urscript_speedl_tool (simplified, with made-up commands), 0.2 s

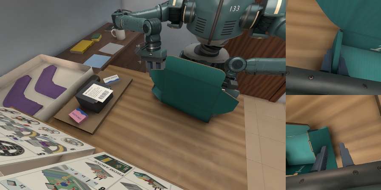R 34 426 534, 4 96 -26, -80 19 57, 29. L 265 498 353, -35 78 -52, -82 0 57, 9. Base. Camera 526, -4 73 69, 100 5 0

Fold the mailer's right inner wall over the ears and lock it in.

right: speedl(in_tool([0.013, -0.160, -0.025, -0.51, 0.24, -0.11]), a=5)
right: rq_move(164)
left: speedl(in_tool([0.000, 0.000, 0.000, 0.00, 0.00, 0.00]), a=5)
left: rq_move(238)
set_base([0.000, 0.000, 0.00])
